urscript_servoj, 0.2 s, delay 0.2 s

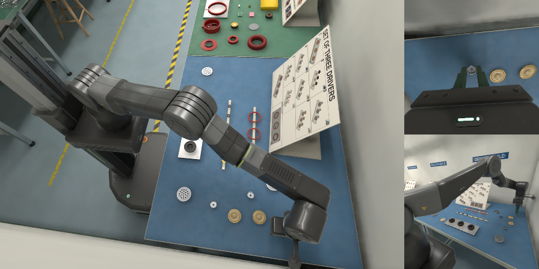R joints 23 80 24 0 76 67, 728 -357 38, 0 0 -100, -100 1 0, 23. Torso joints 493. Base. Camera 551 -449 840, -14 46 -88, 99 13 -9
servoj([0.4038, 1.3916, 0.4247, 0.0001, 1.3217, 1.1724])
rq_move(202)
set_torso([0.493])
set_base([0.000, 0.000, 0.0000])

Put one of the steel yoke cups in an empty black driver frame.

servoj([0.3740, 1.1576, 0.8678, 0.0000, 1.1143, 1.2019])
rq_move(215)
set_base([0.000, 0.000, 0.0004])
